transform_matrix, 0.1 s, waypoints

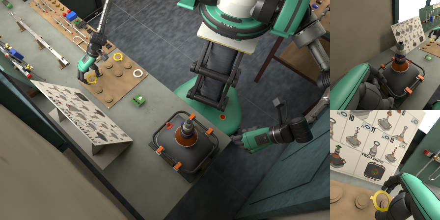R 441 -555 65, 8 10 -99, 84 -55 1, 48, tips 15 15 125, 24 78 126, 6 78 125, -10 40 64, -21 39 58. L 512 197 266, -30 -37 -88, -78 62 1, 21, tips 15 -21 125, 15 -72 125, 6 -43 74, -10 -40 66, -21 -39 60. Base. Camera 932 95 1152, -40 -19 -90, -42 91 0
right matrix: 0.543 0.836 0.082 0.441 0.830 -0.549 0.098 -0.555 0.127 0.015 -0.992 0.065; gripper: 0.048; thumb: 0.015 0.015 0.125; index: 0.024 0.078 0.126; middle: 0.006 0.078 0.125; ring: -0.010 0.040 0.064; little: -0.021 0.039 0.058
left matrix: -0.542 -0.784 -0.302 0.512 -0.691 0.620 -0.370 0.197 0.478 0.008 -0.878 0.266; gripper: 0.021; thumb: 0.015 -0.021 0.125; index: 0.015 -0.072 0.125; middle: 0.006 -0.043 0.074; ring: -0.010 -0.040 0.066; little: -0.021 -0.039 0.060
base: 0.000 0.000 0.000

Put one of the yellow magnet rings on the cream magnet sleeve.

right matrix: 0.531 0.844 0.075 0.452 0.837 -0.536 0.105 -0.484 0.128 0.007 -0.992 0.105; gripper: 0.046; thumb: 0.015 0.016 0.124; index: 0.023 0.078 0.125
left matrix: -0.535 -0.791 -0.297 0.512 -0.699 0.612 -0.370 0.198 0.474 0.010 -0.880 0.265; gripper: 0.022; thumb: 0.014 -0.021 0.125; index: 0.015 -0.072 0.126; middle: 0.007 -0.044 0.073; ring: -0.010 -0.040 0.065; little: -0.021 -0.039 0.059
